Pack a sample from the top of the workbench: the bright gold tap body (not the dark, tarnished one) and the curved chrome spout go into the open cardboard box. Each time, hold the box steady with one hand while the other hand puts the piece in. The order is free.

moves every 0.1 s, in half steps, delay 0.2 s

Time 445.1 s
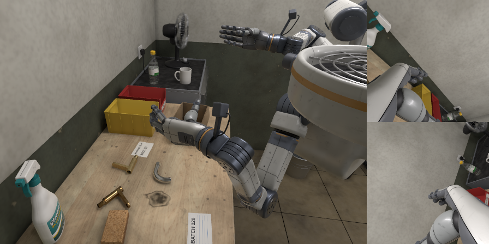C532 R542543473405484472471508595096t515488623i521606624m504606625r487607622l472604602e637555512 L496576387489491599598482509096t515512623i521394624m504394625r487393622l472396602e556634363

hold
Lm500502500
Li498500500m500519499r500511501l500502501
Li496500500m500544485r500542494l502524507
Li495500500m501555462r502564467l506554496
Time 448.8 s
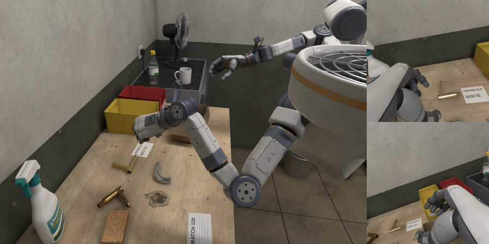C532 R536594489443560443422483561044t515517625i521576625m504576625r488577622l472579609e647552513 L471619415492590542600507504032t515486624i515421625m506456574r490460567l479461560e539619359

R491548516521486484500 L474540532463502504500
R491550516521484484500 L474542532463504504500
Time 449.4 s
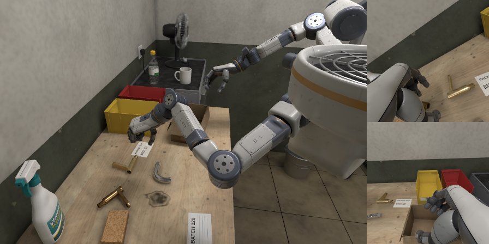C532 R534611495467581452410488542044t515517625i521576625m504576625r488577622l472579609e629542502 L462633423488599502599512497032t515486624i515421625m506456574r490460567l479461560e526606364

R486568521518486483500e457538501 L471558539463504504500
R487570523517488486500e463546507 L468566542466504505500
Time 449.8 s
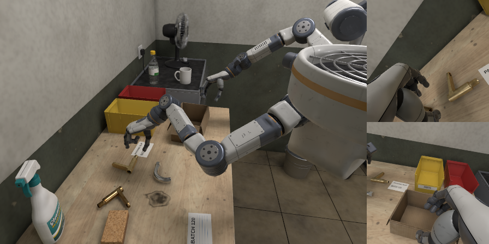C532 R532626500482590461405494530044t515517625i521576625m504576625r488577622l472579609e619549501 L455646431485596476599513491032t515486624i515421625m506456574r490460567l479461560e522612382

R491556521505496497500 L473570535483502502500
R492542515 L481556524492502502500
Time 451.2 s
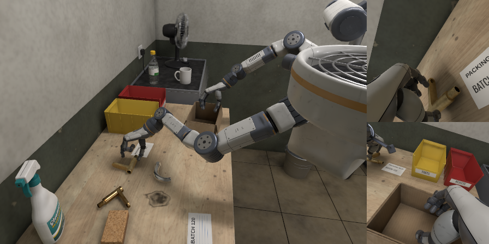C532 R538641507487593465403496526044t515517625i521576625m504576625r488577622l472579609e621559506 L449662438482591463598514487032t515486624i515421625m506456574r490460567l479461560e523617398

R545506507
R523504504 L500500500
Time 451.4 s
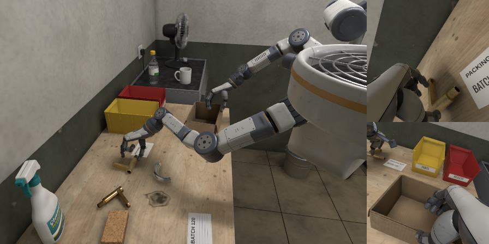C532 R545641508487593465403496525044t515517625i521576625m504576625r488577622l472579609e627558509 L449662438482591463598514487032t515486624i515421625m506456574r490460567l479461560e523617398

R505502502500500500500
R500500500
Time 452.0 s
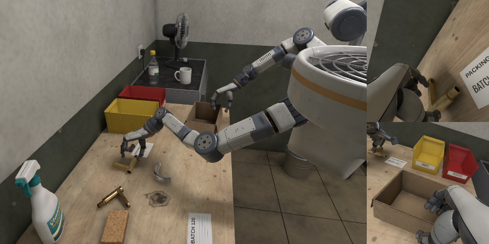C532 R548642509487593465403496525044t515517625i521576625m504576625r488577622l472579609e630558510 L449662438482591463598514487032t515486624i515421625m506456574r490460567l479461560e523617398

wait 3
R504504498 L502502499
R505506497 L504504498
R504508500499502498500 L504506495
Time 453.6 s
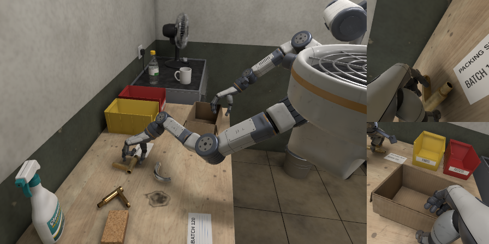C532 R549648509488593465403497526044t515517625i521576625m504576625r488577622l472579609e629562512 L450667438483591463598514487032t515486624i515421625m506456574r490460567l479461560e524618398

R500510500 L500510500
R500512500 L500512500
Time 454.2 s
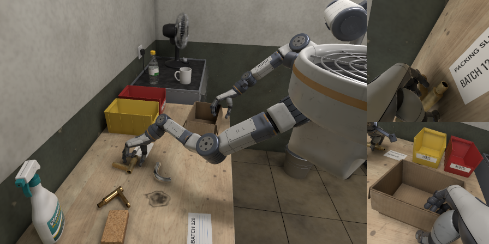C532 R549650509488593464403498526044t515517625i521576625m504576625r488577622l472579609e628564512 L450669438483591463598513487032t514485624i515421625m506456574r490460567l479461560e525619399

hold
hold
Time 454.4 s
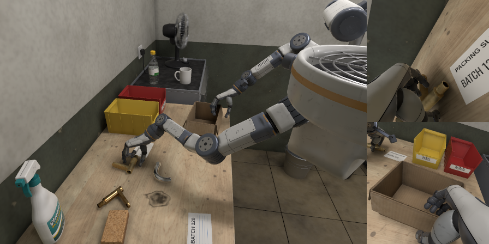C532 R549650509488593464403498526044t515517625i521576625m504576625r488577622l472579609e629563512 L450669438483591463598513487032t515486624i515421625m506456574r490460567l479461560e525619399

L500500500
Rt500512500i500489500m500489500r500489500l500490500 L503500501t500489500i500510500
R500502500t500513500i500488500m500488500r500488500l500488500 L506502506t500488500i500512500
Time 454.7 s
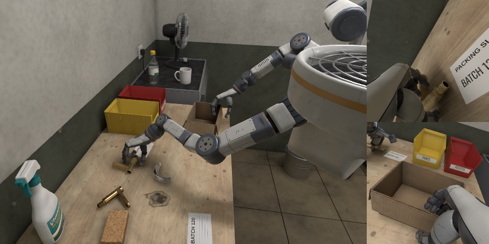C532 R549650509488593464403498526044t515517625i521576625m504576625r488577622l472579609e629563512 L450669438483591463598514487032t515486624i515421625m506456574r490460567l479461560e525619398

R500506500t500512500i500488500m500488500r500488500l500489500 L507504508t500488500i500512500
R500506500t500504499i500498500m500499500l500494500 L504506507t500497499i500504499r500500499
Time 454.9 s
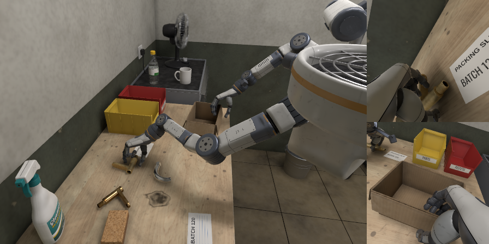C532 R549650509488593464403498526028t515525625i521568626m504568625r488569622l472571609e629563512 L451669438483591463598514487021t515478624i515428625m506456574r490460567l479461560e525619399

R500504500t500502500i500497500m500497500 L501506502t502484496i502516496m500500498r500500497l500500498
Rt500503498i500497499 Lt504469489i505529488m500500497l501500497
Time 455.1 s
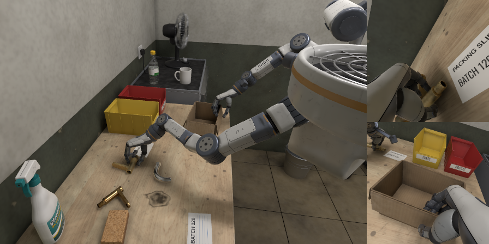C532 R549650509488593464403498526019t515530624i521564626m504564625r488564622l472566609e629564512 L451670439482591463598514487014t514474624i515433625m506456574r490460566l479461560e525619399

Rt501510497i500493498m500496499 L500504500t506461482i507538481m500500497r500500497
Rt501512497i500493498m500496499r500495500l500494500 Lm500500497r500500497l501499497
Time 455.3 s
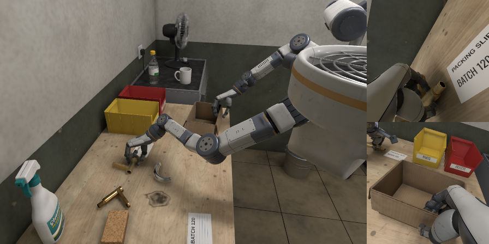C532 R549651509488593464403498526017t515531624i521563625m504563625r488563622l472565609e629564512 L451670439482591463598514487008t514470623i515437624m506457573r490460564l479461558e525619399

Rt501511497i500494498 Lt506462481i507537480m500500497r500500497
Rt501510497i499493498m500497499 Li507537480m500500497r500500497l500500498
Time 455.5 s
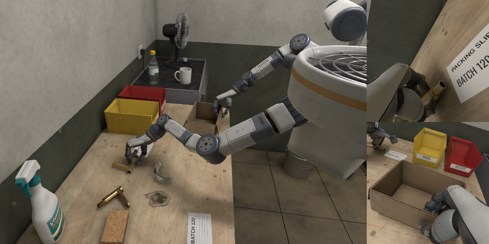C532 R549651509488593464403498526009t516536622i521560624m504561625r488562622l472564609e629564512 L451670439482591463598514487007t514469623i516437624m506456571r490460563l479461557e525619399

Rt501511497i499492498m500496499r500496499l500498500 Lm500500497r500500497l500500498
Li507538479m500500497l500500498
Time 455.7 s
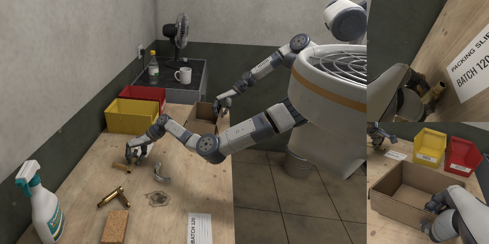C532 R549651509488593464403498526008t516537623i521560624m504560625r487560622l472560610e629564512 L451670439482591463598514487007t514468623i516437624m506456569r490460561l479460555e525619399

Rt501511496l501498500 Lm500500497r500499497l500499498
Rt501512496i500491498m500496499l501498500
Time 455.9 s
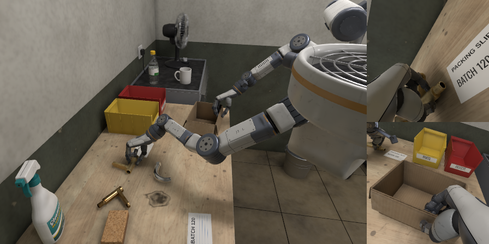C532 R549651509488593464403498526008t516537623i521559625m504560625r487559622l472559610e629564512 L451670439482591463598514487007t513468623i516437624m506456567r490460559l479460554e525619399

Ri500491497l500498500 L500500500m500500497l500499498
Rt500513496 L500486500
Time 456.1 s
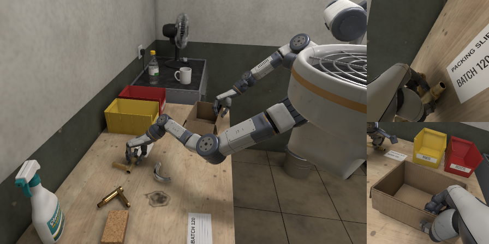C532 R549651509488593464403498526007t516537623i521559625m504559625r487559622l472558610e629564512 L451670439482591463598514487007t513468623i516437624m506456565r490459558l478460553e525619399

L500468500t507463481m500499498r500499499l500499499
L506442506500504500500
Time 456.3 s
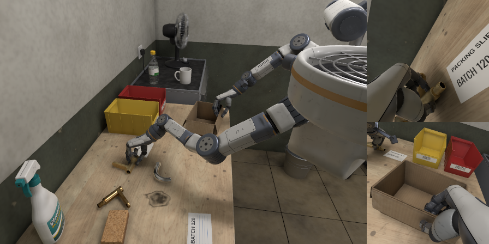C532 R549651509488593464403498526007t516537623i521559625m504559625r487558622l472558610e629564512 L451669439483591463598513487007t513468623i516437624m506456564r490459557l478459552e525619399

L516426512501510497500
L531434524503522494500t507463481r499499499
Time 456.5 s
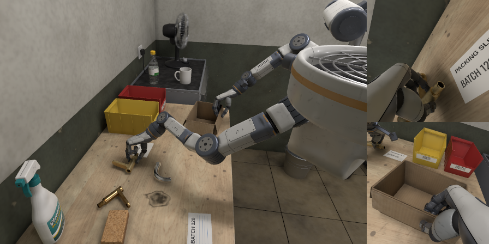C532 R549651509488593464403498526007t516537623i521559625m504559625r487558622l472558610e629564512 L452664439482591463598513486007t514468623i516437624m506456563r490459557l478459551e524618397

L543452533506530490500
Rt500514495l501498499 L547464536506532490500
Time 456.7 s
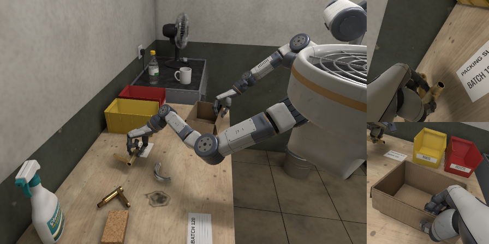C532 R549651509488593464403498526007t516537623i521559625m504559625r487558622l472558610e629564512 L455656442482592466597511479007t514468623i516437624m506455563r490458557l478458551e523617394

L547468536506534490500
L547472536506534490500
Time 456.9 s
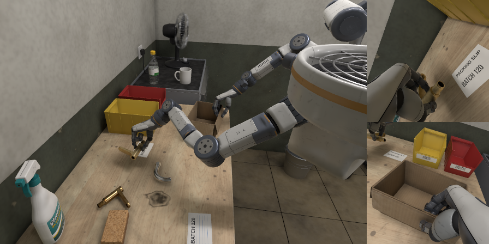C532 R549651509488593464403498526007t516537623i521559625m504559625r487558622l472557610e629564512 L460653446481594470594508467007t515468623i516437624m506455563r490458556l478458551e523616391

L547472536506534490500
L547470536508534489500
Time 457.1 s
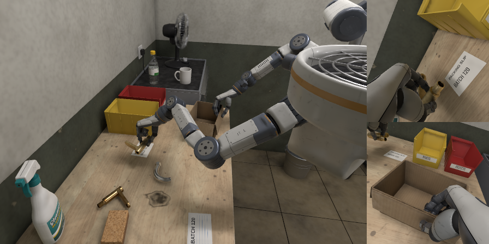C532 R549651509489593464403498526007t516537623i521559625m504559625r487558622l472557609e629564512 L465650450481595475589506455007t515468623i516437624m506455563r490458556l478458551e523615389

L547470536508534489500
Rt499514495l501500500 L544472535508532489500e493488492
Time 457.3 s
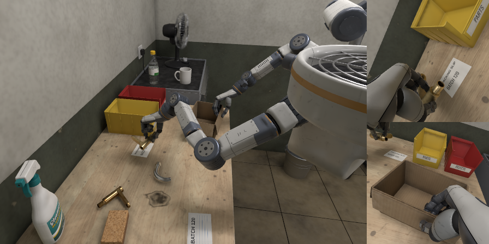C532 R549651509489593464403498526007t516537623i521559625m504559625r487558622l472557609e629564512 L470646454482596480583504444007t515468623i516437624m506455563r490458556l478458551e522615387

L544472535506532490500
R492500498500498500500 L547470536506534490500
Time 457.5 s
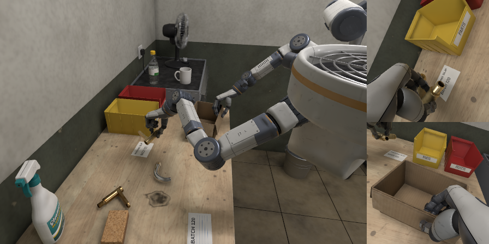C532 R549651509488593464403498526007t516537623i521559625m504559625r487558622l472557609e629564512 L475644458484597485575502434007t515468623i516437624m506455563r490458556l478458551e522614386

R483498493500494500500e478496489 L552470540508534489500
R472496486500492500500 L556470545508534489500
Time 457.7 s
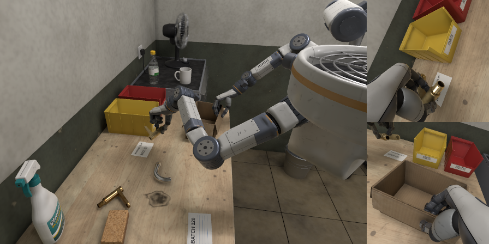C532 R549651509489593464403498525007t516537623i521559625m504559625r487558622l473558609e628564512 L480641462486598489566501425007t515468623i516437624m506455563r490458556l478458551e521613387

R461494483503492501500 L562472551508532489500
R454496482501492502500 L569476556506528490500
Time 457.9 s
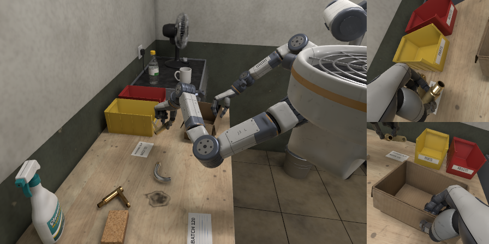C532 R545650507490593464402498522007t516537623i521559625m504559625r487558622l473557609e624564510 L487637467489599493556501417007t515468623i516437624m506455563r490458556l478458551e521612388

R450498479500492500500 L577478563505526493500
R455500481500494500500 L575484562504518495500
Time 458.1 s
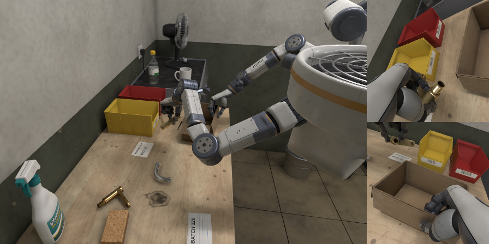C532 R540650505491593464402498519007t516537623i521559625m504559625r487558622l473557609e620565508 L494635473492600497547501412007t515468623i516437624m506455563r490458556l478458551e521613392

R464500483 L570488558503510496500
R476502490501498502500 L555494543
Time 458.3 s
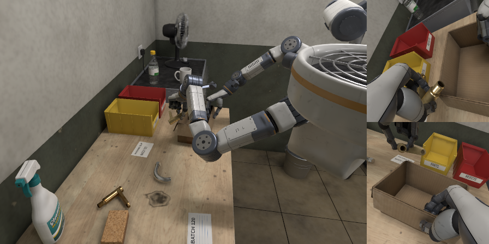C532 R535650503492593463401498516007t516537623i521559625m504559625r487558622l473557609e615566505 L503633480494600499540501408007t515468623i516437624m506455563r490458556l478458551e521614398

R488506495 L539496529
L519498515
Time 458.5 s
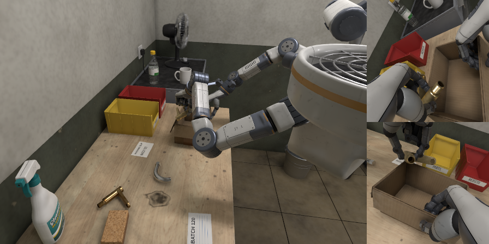C532 R533650502492593464401498515007t516537623i521559625m504559625r487558622l473557609e613567504 L509632485494600499538501408007t515468623i516437624m506455563r490458556l478458551e522615403

R499502498
L500500500
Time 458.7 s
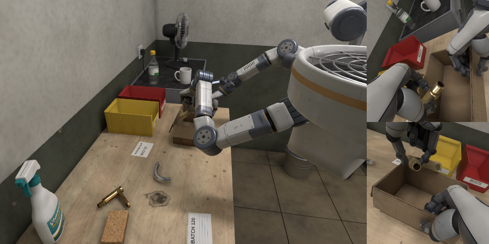C532 R532650501492593464401497515007t516537623i521559625m504559625r487558622l473557609e612568503 L512632487494600499538501408007t515468623i516437624m506455563r490458556l478458551e523615405

hold
hold
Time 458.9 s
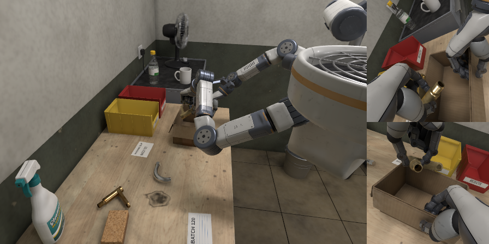C532 R532650501492593464401497515007t516537623i521559625m504559625r487558622l473557609e612568503 L512632487494600499539501408007t515468623i516437624m506455563r490458556l478458551e523615405

L500498500
L501504497501502502500
L503520494
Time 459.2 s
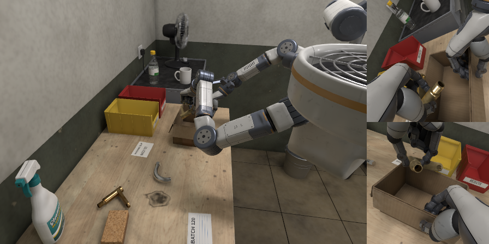C532 R532650501492593464401497515007t516537623i521559625m504559625r487558622l473557609e612568503 L512633487495600499539501408007t515468623i516437624m506455563r490458556l478458551e523615405

L502538492503502501500
L501554493
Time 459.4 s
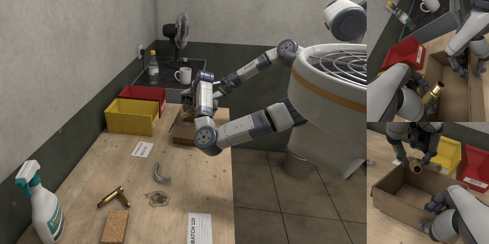C532 R532650501492593464401497515007t516537623i521559625m504559625r487558622l473557609e612568503 L512635486494600499538502407007t515468623i516437624m506455563r490458556l478458551e523616403

L500562496
L500566496
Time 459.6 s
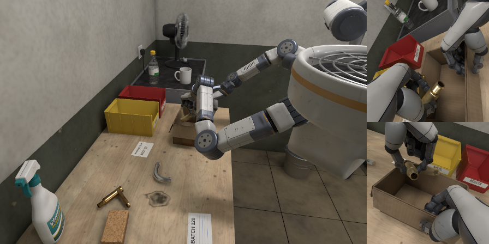C532 R532650501492593464401497515007t516537623i521559625m504559625r487558622l473557609e612568503 L512640486494600500537503407007t515468623i516437624m506455563r490458556l478458551e525619400

L500566496
L499566494
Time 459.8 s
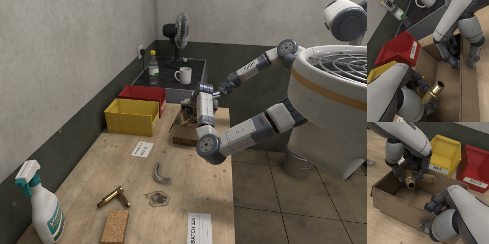C532 R532650501492593464401497515007t516537623i521559625m504559625r487558622l473557609e612568503 L512648485494600500537503407007t515468623i516437624m506455563r490458556l478458551e526621398

L499558494
L500546496
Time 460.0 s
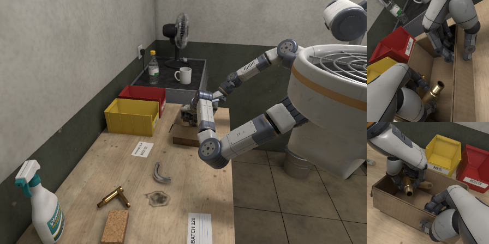C532 R532650501492593464401497515007t516537623i521559625m504559625r487558622l473557609e612568503 L512655485494600500537503407007t515468623i516437624m506455563r490458556l478458551e528623396

L499530498
L500512500
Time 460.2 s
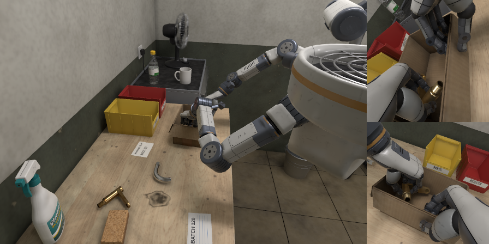C532 R532650501492593464401497515007t516537623i521559625m504559625r487558622l473557609e612568503 L512661484494600500537502407007t515468623i516437624m506455563r490458556l478458551e529625395

Rt498514495i499491497l500499500
hold
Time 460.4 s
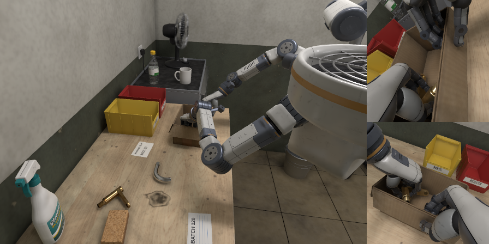C532 R532650501492593464401497515007t516537623i521559625m504559625r487558622l473557609e612568503 L512663484494600500537503407007t515468623i516437624m506455563r490458556l478458551e530625394

hold
L499500498
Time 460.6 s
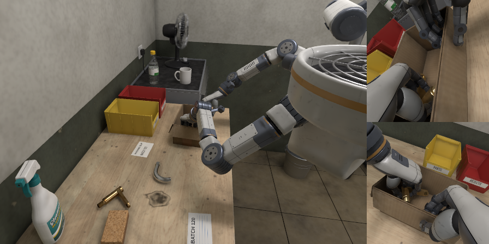C532 R532650501492593464401497515007t515537623i520559625m504559625r487558622l473557609e612568503 L512663484494600500537503407007t515468623i516437624m506455563r490458556l478458551e530625394

L500504500
L500508500
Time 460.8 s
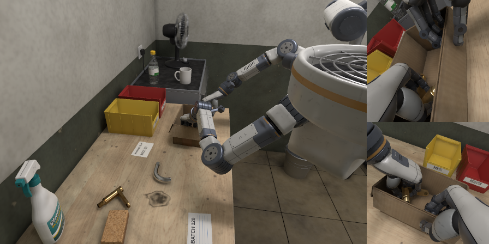C532 R532650501492593464401497515007t515537623i520559625m504559625r487558622l473557609e612568503 L512663484494600500537503407007t515468623i516437624m506455563r490458556l478458551e530625394

L500512500
L500512500
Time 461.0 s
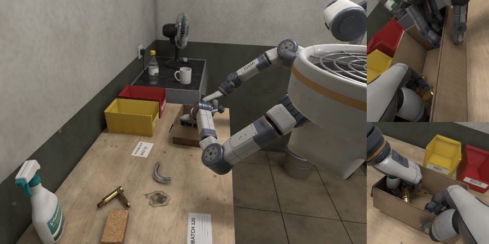C532 R532650501492593464401497515007t515537623i520559625m504559625r487558622l473557609e612568503 L512663484494600500537503407007t515468623i516437624m506455563r490458556l478458551e530626394

L500512500t505463481r500499500
L499512498
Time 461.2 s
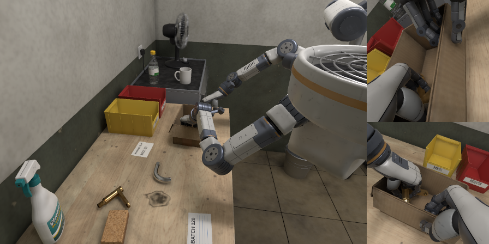C532 R532650501492593464401497515007t515537623i520559625m504559625r487558622l473557609e612568503 L512665484494600500537503407007t515468623i516437624m506455563r490458556l478458551e530626394

L499512498
L499514498
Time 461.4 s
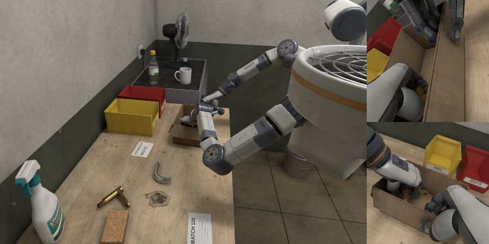C532 R532650501492593464401497515007t515537623i520559625m504559625r487558622l473557609e612568503 L512666484493600501537503407007t514468623i516437624m506455563r490457556l478458551e531626394

R500500500 L500496500
hold
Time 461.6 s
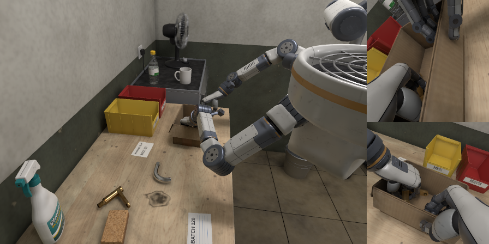C532 R532650501492593464401497515007t515537623i520559625m504559625r487558622l473557609e612568503 L512667484493600501537503407007t514469623i516437624m506455563r490457556l478458551e531627394

hold
hold
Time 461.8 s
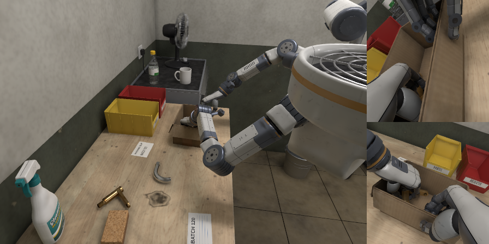C532 R532650501492593464401497515007t515537623i520559625m504559625r487558622l473557609e612568503 L512666484493600500537503407007t514468623i516437624m506455563r490457556l478458551e531626394

hold
hold
L500502500t504474490i505526489
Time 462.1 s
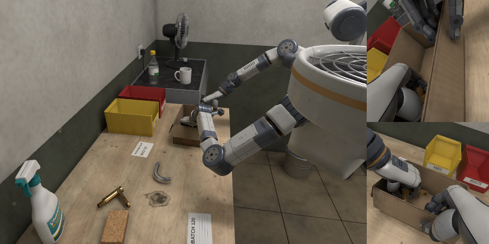C532 R532650501492593464401497515007t515537623i520559625m504559625r487558622l473557609e613568503 L512666484493600500537503407007t513468623i516437624m506455563r490457556l478458551e531626394

Rt498514494r500499500l500499500 Lt501494498i501507498
L500500500t500501500i500498500
Lt500503500i500496500
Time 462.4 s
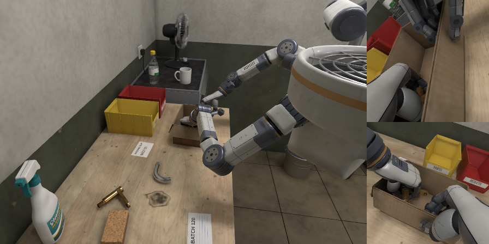C532 R532650501492593464401497515007t515537623i520559625m504559625r487558622l473557609e613568503 L512666484494600500537503407008t513469623i515437624m506455563r490457556l478458551e531626394

Lt500508500i500493500m500500501r500500501l500500501
Lt501510501i500491501m500501505r500502503l501502503
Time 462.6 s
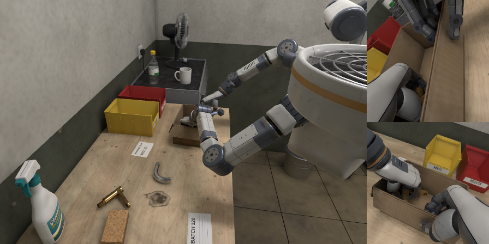C532 R532650501492593464401497515007t515537623i520559625m504559625r487558622l472557610e613568503 L512666484494600500537503407010t513471623i515435624m506455563r490457556l478458551e531626394

Lt501508501i500495501m500502507r500503504l500501503
Lt501505501i500498501m500501507r500502507l501502505
